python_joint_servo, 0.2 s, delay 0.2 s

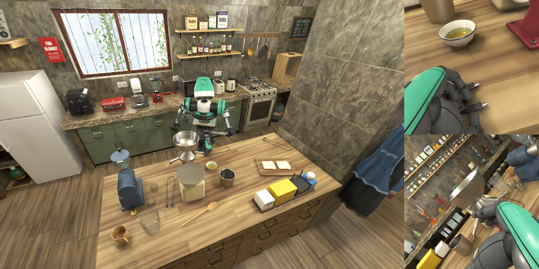R joints 45 20 -13 144 28 -81 105, 458 -57 346, 44 89 -10, 90 -44 3, 96, tips 15 -12 123, 21 106 124, 4 106 125, -13 107 122, -28 104 102. L joints 47 26 -44 105 12 -87 90, 590 83 3, 27 -35 -90, -81 -59 -1, 10, tips 17 -29 106, 18 -64 108, 6 -44 74, -10 -40 66, -22 -39 60. Torso joints 235. Base. Camera 1841 269 1155, -80 -13 -58, -16 99 0
right.servo_j([0.777, 0.357, -0.220, 2.510, 0.483, -1.416, 1.837])
right.gripper.move(0.096)
right.move_thumb(0.015, -0.012, 0.123)
right.move_index(0.021, 0.106, 0.124)
right.move_middle(0.004, 0.106, 0.125)
right.move_ring(-0.013, 0.107, 0.122)
right.move_little(-0.028, 0.104, 0.102)
left.servo_j([0.822, 0.446, -0.763, 1.841, 0.203, -1.516, 1.564])
left.gripper.move(0.010)
left.move_thumb(0.017, -0.029, 0.106)
left.move_index(0.018, -0.064, 0.108)
left.move_middle(0.006, -0.044, 0.074)
left.move_ring(-0.010, -0.040, 0.066)
left.move_little(-0.022, -0.039, 0.060)
torso.move(0.235)
base.move(0.000, 0.000, 0.000)

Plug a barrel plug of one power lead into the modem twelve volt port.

right.servo_j([0.779, 0.356, -0.223, 2.504, 0.482, -1.414, 1.836])
left.servo_j([0.808, 0.448, -0.763, 1.825, 0.202, -1.492, 1.564])
left.move_index(0.017, -0.065, 0.108)
left.move_little(-0.021, -0.039, 0.060)
